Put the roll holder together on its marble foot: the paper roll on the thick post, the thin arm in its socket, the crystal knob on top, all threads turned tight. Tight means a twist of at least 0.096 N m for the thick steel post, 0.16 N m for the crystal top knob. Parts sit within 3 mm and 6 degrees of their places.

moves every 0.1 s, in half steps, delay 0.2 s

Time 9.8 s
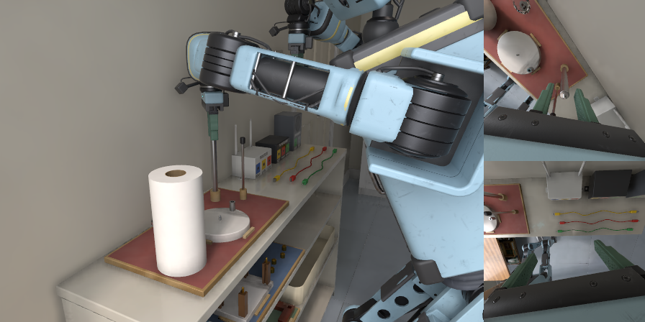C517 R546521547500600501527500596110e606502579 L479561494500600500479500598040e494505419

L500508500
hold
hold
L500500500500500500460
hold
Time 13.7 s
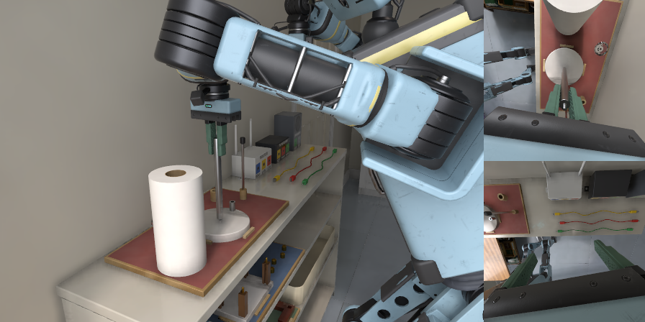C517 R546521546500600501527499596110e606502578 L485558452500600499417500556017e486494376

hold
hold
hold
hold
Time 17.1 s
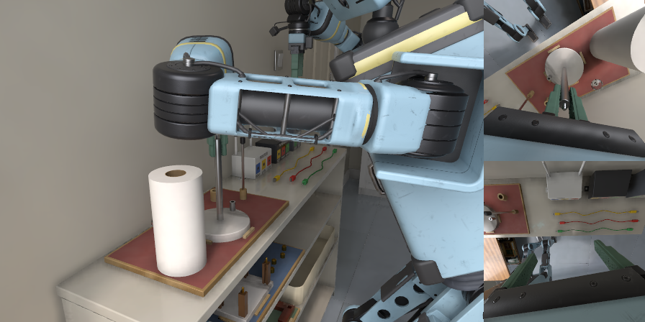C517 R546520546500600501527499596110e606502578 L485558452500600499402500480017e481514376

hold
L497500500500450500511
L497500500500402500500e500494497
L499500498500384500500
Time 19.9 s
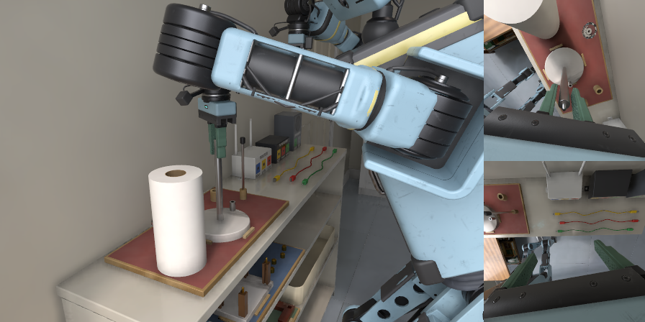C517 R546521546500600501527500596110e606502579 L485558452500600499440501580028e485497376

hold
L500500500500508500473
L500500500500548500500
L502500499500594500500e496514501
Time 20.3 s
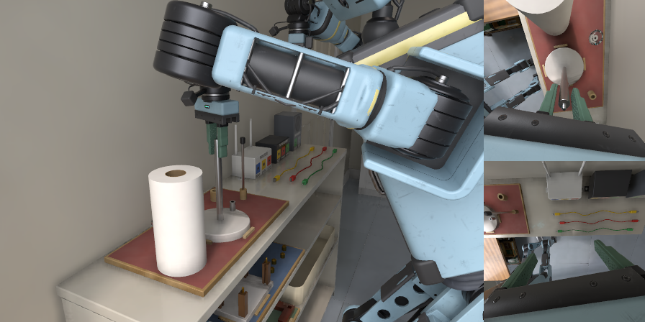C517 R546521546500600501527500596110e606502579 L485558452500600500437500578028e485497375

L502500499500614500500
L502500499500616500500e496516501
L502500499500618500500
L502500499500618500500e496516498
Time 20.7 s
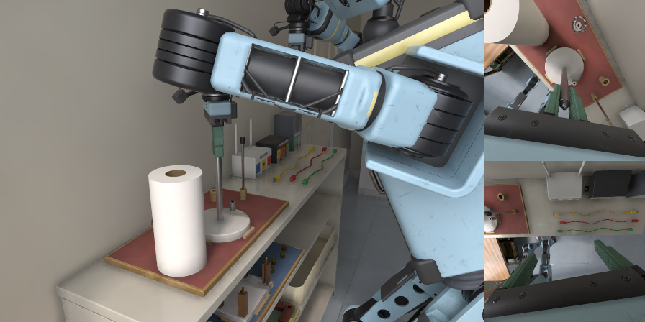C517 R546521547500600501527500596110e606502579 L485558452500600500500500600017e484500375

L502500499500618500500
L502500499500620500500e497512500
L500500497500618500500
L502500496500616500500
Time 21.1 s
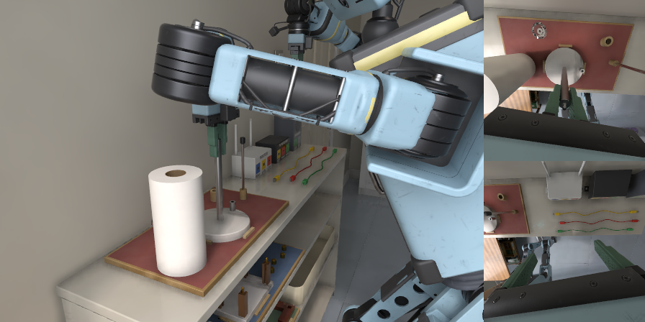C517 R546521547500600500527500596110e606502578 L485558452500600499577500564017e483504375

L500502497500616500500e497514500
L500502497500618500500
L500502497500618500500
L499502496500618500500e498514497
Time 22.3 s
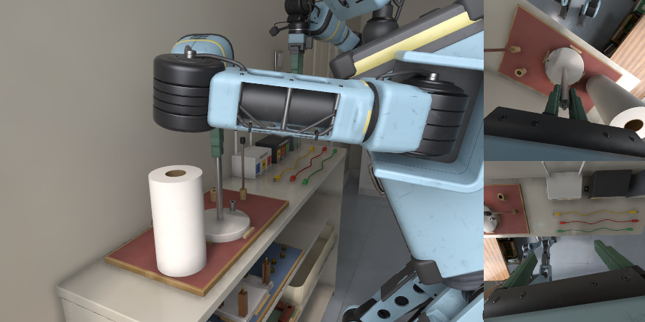C517 R546521547500600500527500596110e606502578 L485559452500600500462500408017e481512376

L497500500500616500500e499510498
L498502501500610500500
L498502501500570500500
L497500500500524500500
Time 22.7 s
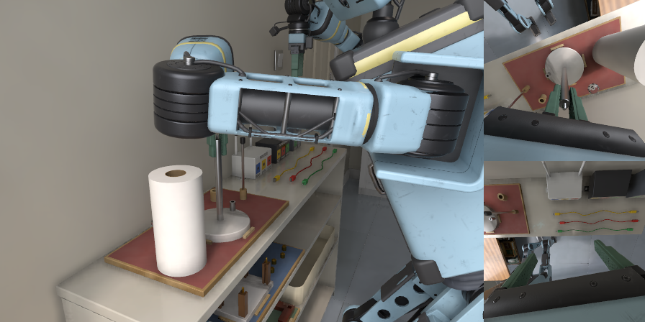C517 R546521547500600500527500596110e606502578 L485559452500600500405500470017e481515376

hold
hold
L497500500500450500511e501490494
L497500500500402500500
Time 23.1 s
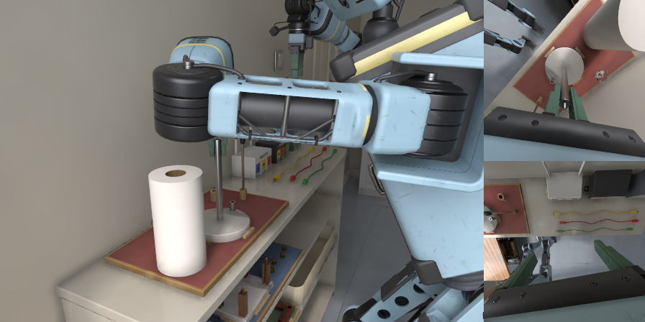C517 R546521547500600501527500596110e606502578 L485559452500600500400500490017e481515376

L499500498500382500500
L502502499499380498500e501490494
L502500499500380500500
L499498498500384500500
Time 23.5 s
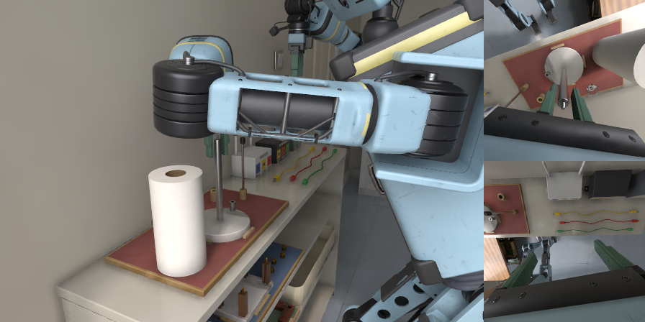C517 R546521547500600501527500596110e606502578 L485559452500600500429500429028e481513376

L499500498500382500500e502486496
L502500499500382500500
L503500500500382500500
L502500499499384498500e502490499
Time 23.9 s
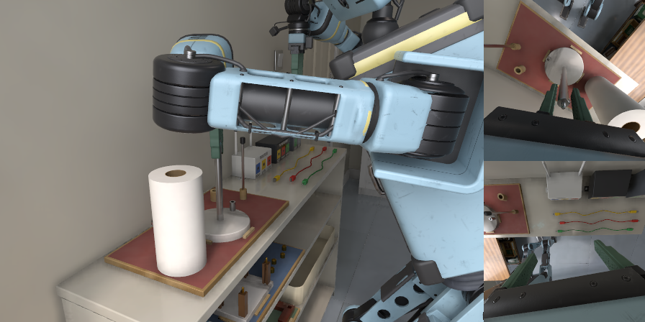C517 R546520546500600501527499596110e606502578 L485559452500600500510500401028e482510375

L500500500499382498500
L501500502500382500500e503482500
L501500502500382500500
L500498500500382500500
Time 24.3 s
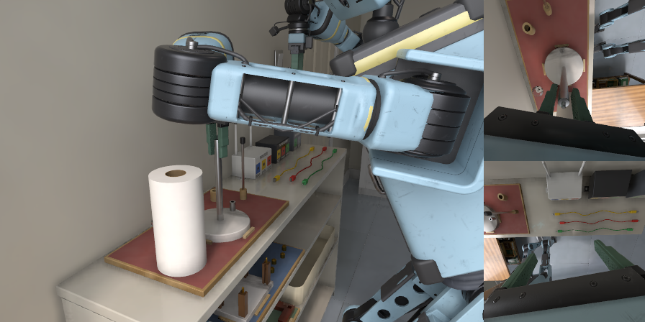C517 R546521546500600501527500596110e606502579 L485559452500600499583499445028e482508375

L500500500500382500500
L500500500500384500500e503486500
L501500502500384500500
L501500502500382500500e504480502
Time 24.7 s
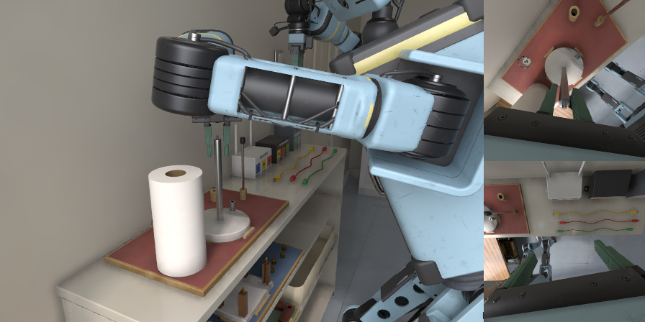C517 R546521546500600501527500596110e606502578 L485559452500600500596500530028e483505375

L500500500499382498500
L498498501500382500500
L498502501500382500500e504484499
L498500501500384500500
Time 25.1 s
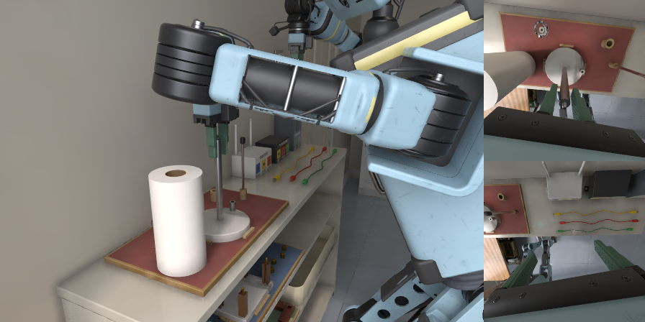C517 R546521547500600501527500596110e606502578 L485558452500600499538501593028e483502375

L500500500500382500500e506480501
L500498500500390500500
L500500500500430500500
L500502500500476500500
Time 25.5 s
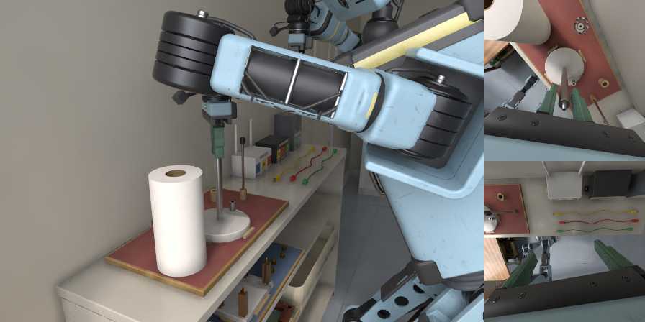C517 R546520547500600501527500596110e606502578 L485558452500600499453501588028e485497376

L500500500
hold
L500500500500510500473
L500500500500550500500e499504498
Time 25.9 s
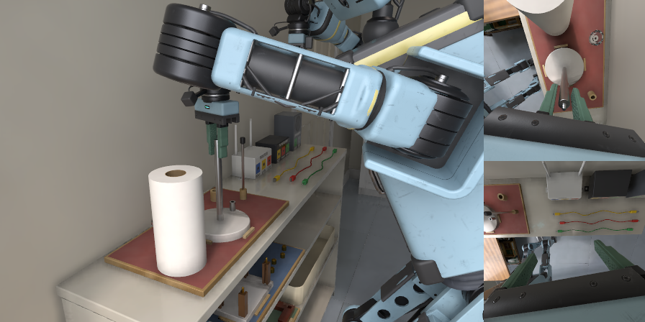C517 R546521547500600501527500596110e606502578 L485558452500600499436501577028e485497376

L500500500500592500500
L500500500500612500500e495518496
L500500500500618500500
L502500499500618500500e496516501
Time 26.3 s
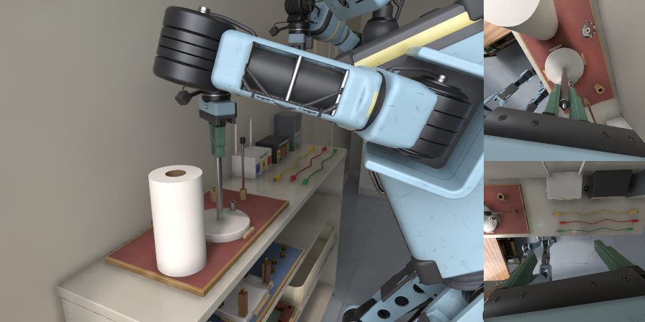C517 R546521547500600500527500596110e606502579 L485559452500600499478501597017e484500375

L502500499500618500500
L502500499500620500500e496514495
L502500499502618499500
L502500499500618500500e496516495
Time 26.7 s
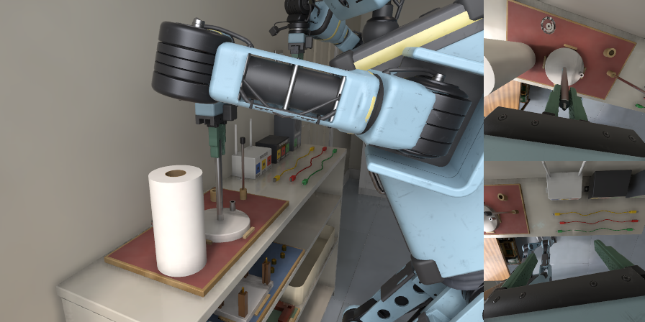C517 R546521547500600501527500596110e606502579 L485559452500600499561501579017e483503375

L502500499500618500500
L500500497500620500500e498512497
L500500497502618499500
L500500497500618500500e498514497
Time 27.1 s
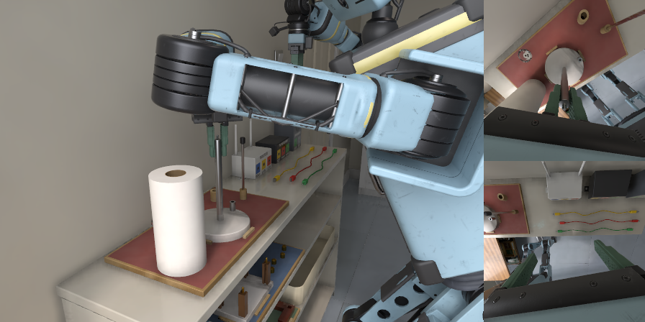C517 R546521547500600500527500596110e606502578 L485559452500600500600500503017e482507375

L500500497500616500500
L499500498500618500500e499508498
L499500498500618500500
L499500498500620500500
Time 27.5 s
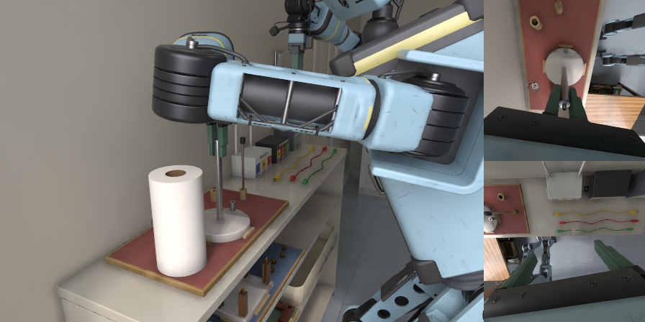C517 R546521547500600500527500596110e606502578 L485559452500600500566500425017e482509375

L499500498502618499500e499510498
L498500497502618499500
L499500498500616500500
L497500500500618500500e498510501
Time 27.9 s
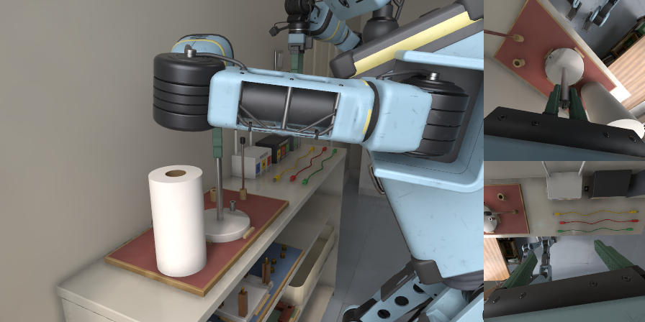C517 R546521547500600500527500596110e606502579 L485559452500600500483500401017e482512375

L497500500500618500500
L497500500502616499500e499510498
L497500500500610500500
L498500501500570500500
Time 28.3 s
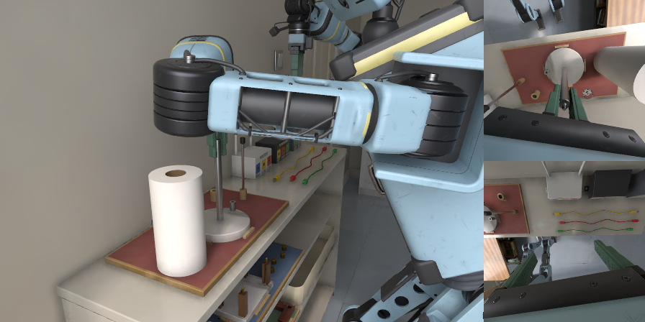C517 R546521547500600500527500596110e606502578 L485559452500600499413500451017e481514376

hold
hold
hold
L497500500500450500510e501492494
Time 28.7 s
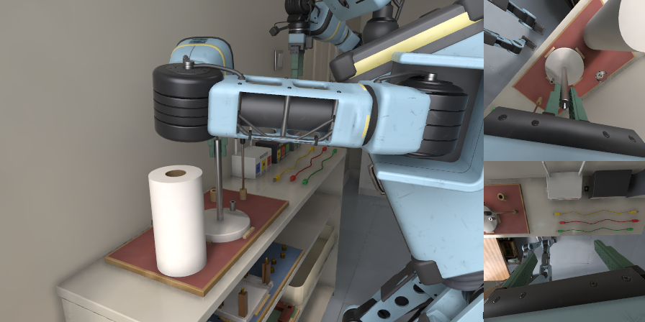C517 R546521546500600501527500596110e606502578 L485559452500600499400500490017e481515376

L497500500500402500500
L499500498502382499500
L502502499502380499500e501492494
L502500499499382498500
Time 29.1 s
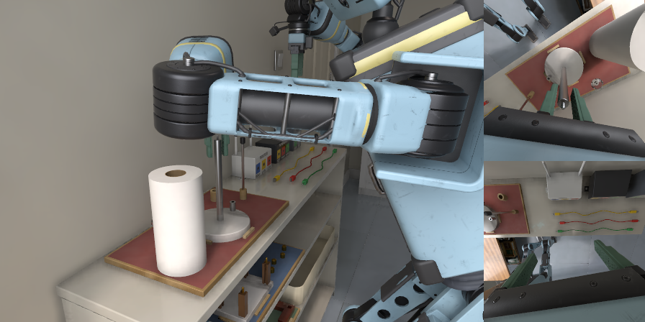C517 R546521546500600501527500596110e606502578 L484559452500600499415500447027e481514376

L500498500499384498500e502486499
L500500500500382500500
L502500499500382500500
L502500499500382500500e502488499
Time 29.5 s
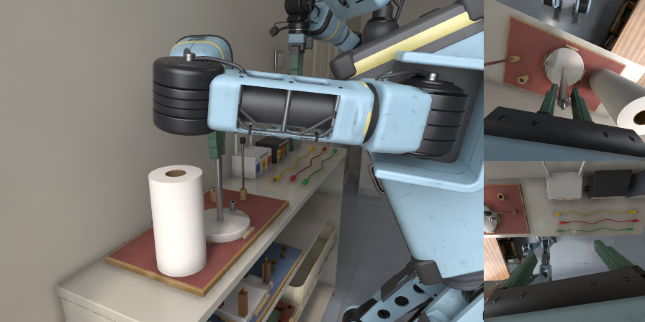C517 R546521547500600500527500596110e606502579 L485559452501600500488500401027e482511375

L500500500499382498500
L500500500499380498500e503482500
L500500500499382498500
L500498500498382501500
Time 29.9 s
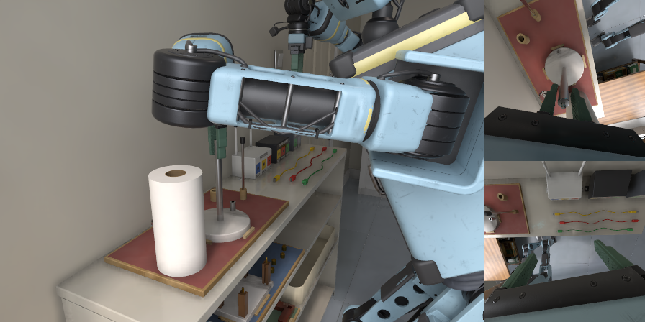C517 R546521547500600501527500596110e606502579 L485559452501600500569500427027e482509375

L501500502500384500500e503484500
L501500502500382500500
L502500499499382498500
L500500500500382500500
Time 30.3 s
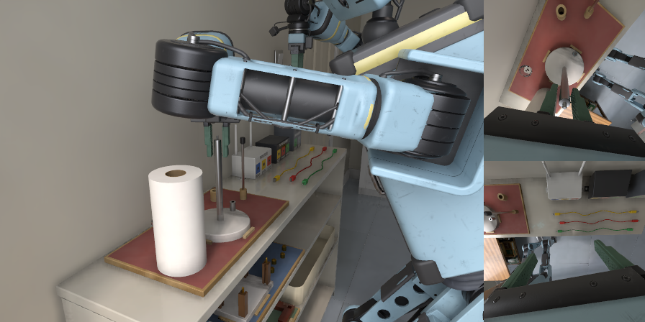C517 R546521547500600501527500596110e606502578 L485559452500600500600500507027e483506375

L498500501500382500500e503482500
L500500503500384500500
L501498502500384500500
L500500500500382500500e505482496
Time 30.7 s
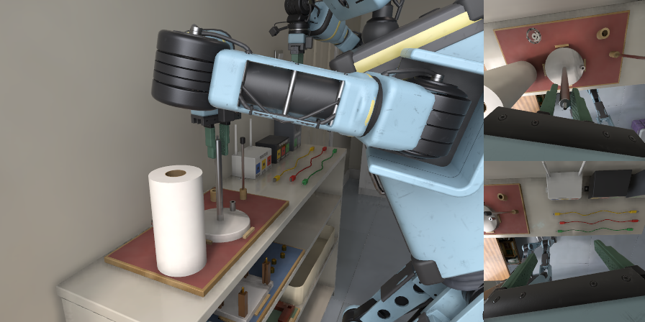C517 R546521546500600501527500596110e606502579 L485559452500600500557500582027e483502375

L498500501500382500500
L500500500499382498500
L500498500500390500500e506480501
L500500500500432500500
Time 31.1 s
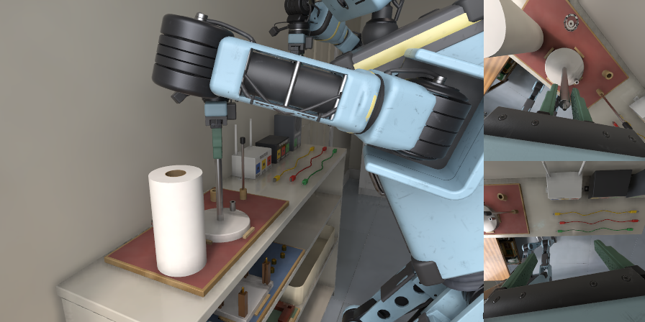C517 R546521546500600501527499596110e606502578 L485559452500600499473501596027e484499376

L500500500502476499500
hold
hold
L500500500500550500474
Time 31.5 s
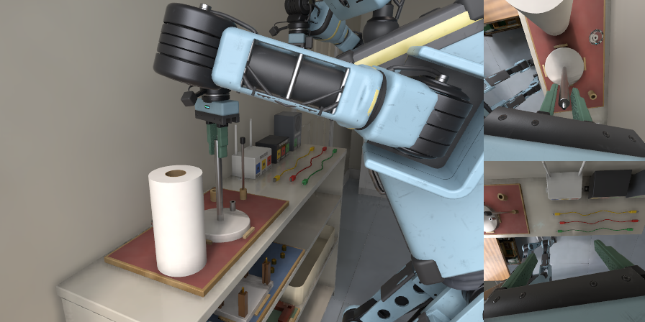C517 R546521547500600500527500596110e606502578 L485559452501600500436500577027e485497375

L500500500500598500500e496516501
L501500502500616500500
L501500502500618500500e496516501
L500500500500618500500
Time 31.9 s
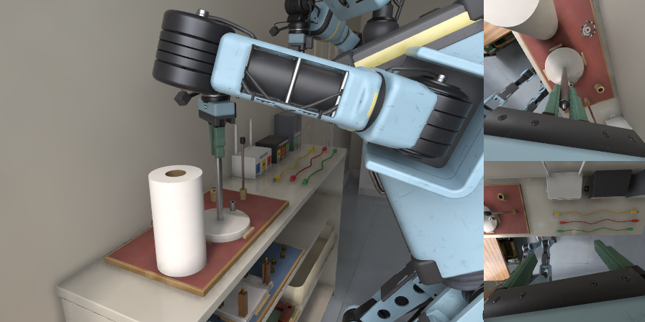C517 R546521547500600500527500596110e606502579 L485559452501600500478501597017e484500375

L502500499500618500500e496512498
L502500499500618500500
L502500499500620500500
L502500499500618500500e497512500
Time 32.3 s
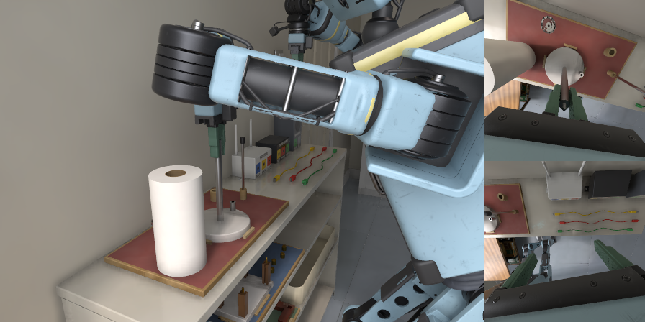C517 R546521547500600501527500596110e606502579 L485559452500600499561501579017e483504376

L502500499500618500500
L502500499500618500500
L500502497500618500500e498514497
L500502497500618500500
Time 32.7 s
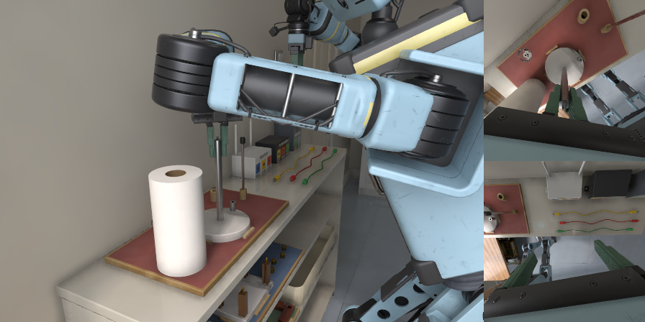C517 R546521547500600500527500596110e606502578 L485559452500600499600500503017e482507376

L500502497500618500500e498512494
L499502498500618500500
L498502497500618500500e498512494
L498502497500618500500
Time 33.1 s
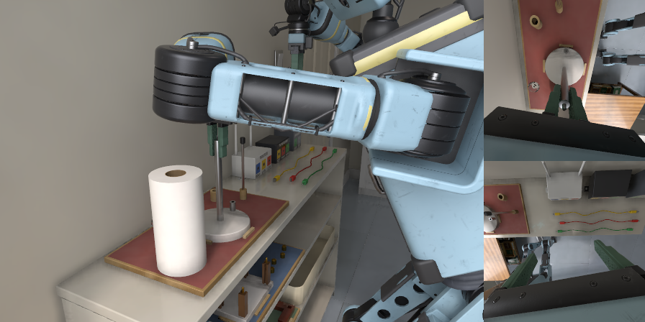C517 R546521547500600500527500596110e606502579 L485559452499600499565500424017e482510376

L498502497500618500500e499510498
L496502498500618500500
L497502500500618500500e499508498
L497502500500616500500
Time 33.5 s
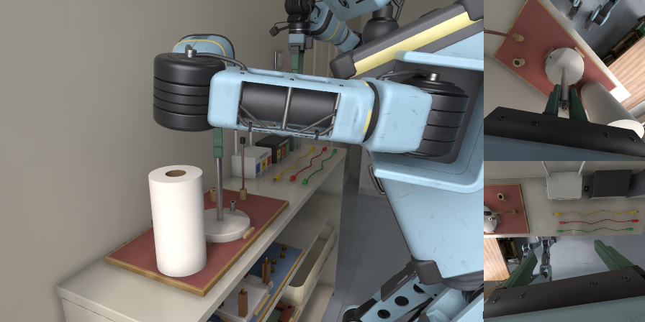C517 R546521547500600500527500596110e606502579 L485559452499600500483500402017e481512375

L497502500500618500500
L497502500500618500500e500508503
L497502500500608500500
L497502500500568500500
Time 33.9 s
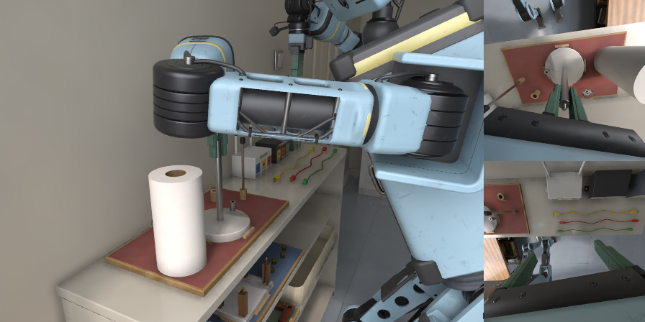C517 R546521547500600501527500596110e606502578 L485559452500600500413500450017e481514376

L497502500500524500500
hold
L498500501500500500500
L498500501500492500510
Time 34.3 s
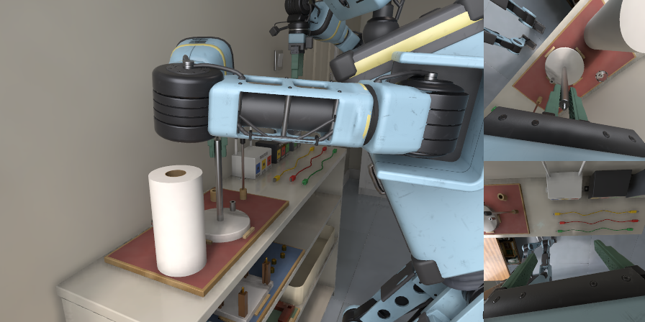C517 R546521547500600501527500596110e606502579 L485559452500600500400500490017e481515376

L497500500500450500500
L497500500500406500500e501488502
L500500500499386498500
L502500499500382500500
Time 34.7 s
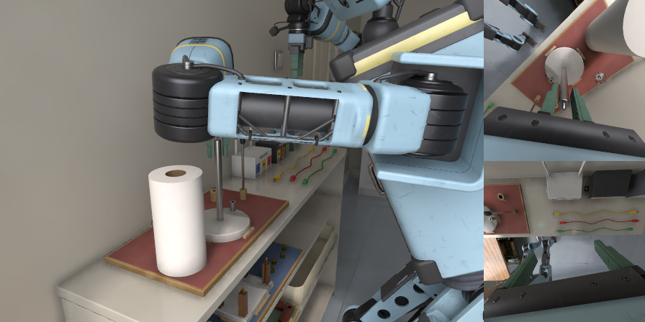C517 R546521547500600501527500596110e606502578 L484559452500600500406500466027e481514376

L502500499500380500500e502488499
L500500500500380500500
L500500500499384498500
L502502499499382498500e502486499
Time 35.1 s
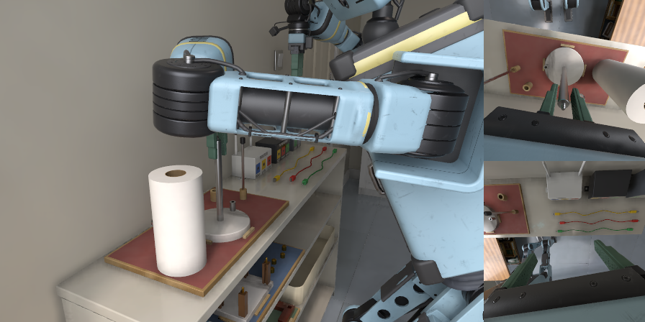C517 R546520546500600501527500596110e606502578 L485559452500600500466500406027e482512375

L500500500500382500500
L500498500500382500500
L502498499500382500500e502490499
L502500499500382500500
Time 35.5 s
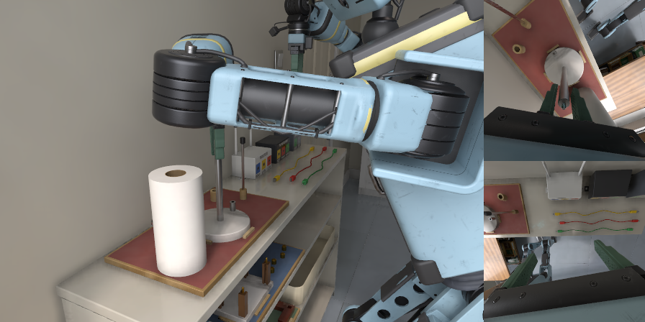C517 R546521547500600500527500596110e606502578 L485559452500600499551500414027e482510375

L501500502500382500500e503482500
L500502500500382500500
L501498502500382500500
L500500500500382500500e503486500
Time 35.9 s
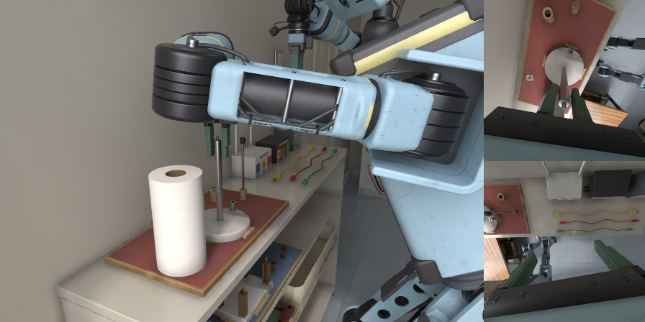C517 R546521546500600501527500596110e606502578 L485559452500600499599500485027e482507375

L498500501500382500500
L500500503500382500500
L501502502502382499500e503484500
L500498500500382500500
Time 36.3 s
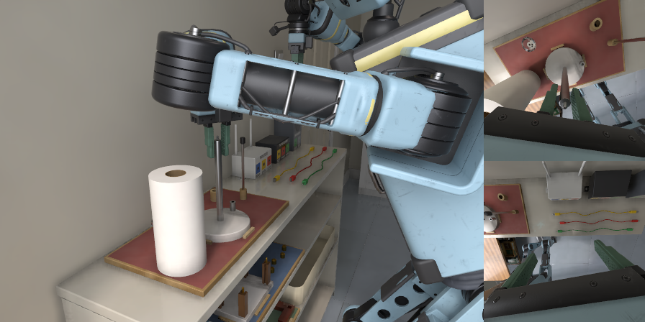C517 R546521546500600501527500596110e606502579 L485559452500600499574501567027e483504375

L500498500500382500500
L498500501500384500500e504484499
L498500501500382500500
L500500500500390500500e506480501
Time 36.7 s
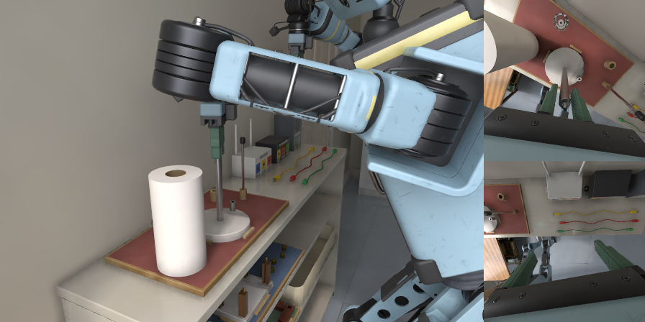C517 R546521546500600501527500596110e606502579 L485559452500600499495501600027e484500375

L500500500500430500500
L500500500
hold
hold
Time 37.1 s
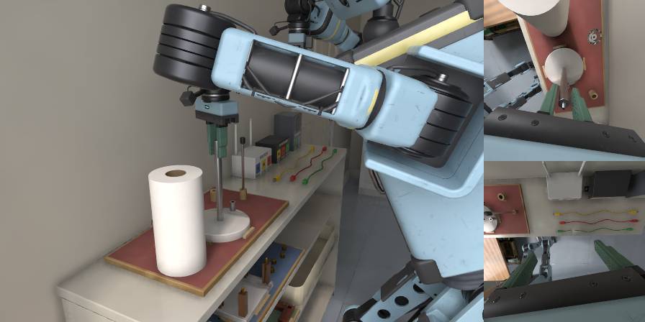C517 R546521546500600501527500596110e606502578 L485559452500600499436501577027e484498376

L500500500500546500474
L502500499500592500500
L502502499500608500500e496514495
L500500500500610500500
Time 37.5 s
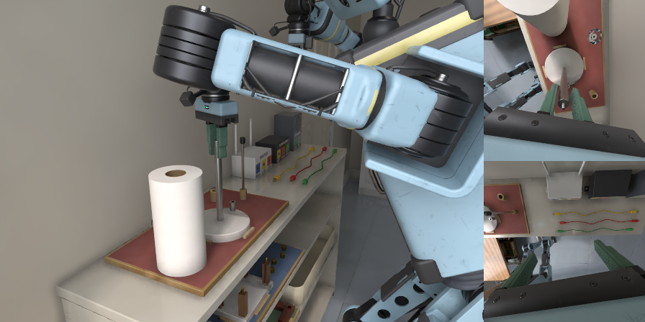C517 R546521547500600501527500596110e606502579 L485559452500600499455501590017e484500375

L500500500500610500500
L500500500501610502500e496514498
L500500500501610502500
L500502500500608500500e498510497
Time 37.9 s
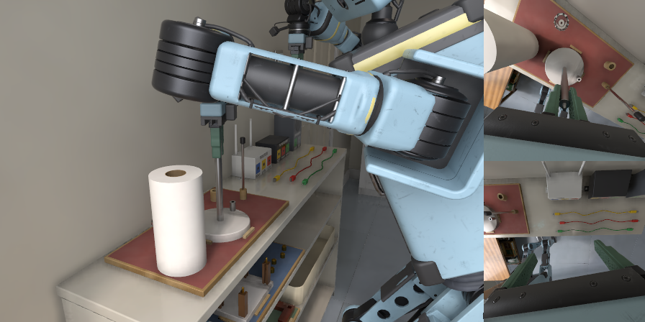C517 R546521547500600501527500596110e606502578 L485559452500600499536501593017e483503375

L502502499500610500500
L502502499501610502500
L500502497500610500500e498512497
L500502497500610500500
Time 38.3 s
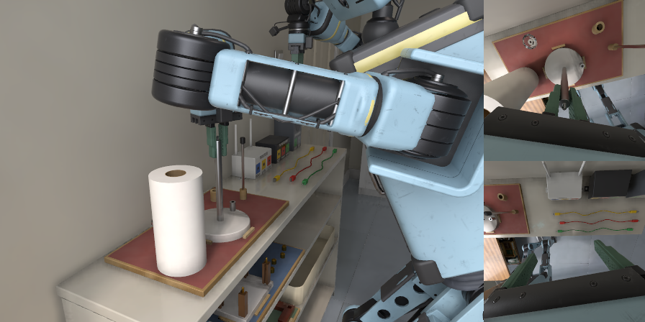C517 R546521547500600500527500596110e606502578 L485559452500600500592500538017e482506375

L500502497500610500500
L500502497500610500500e498514497
L500502497500610500500
L499502498500610500500e499508498
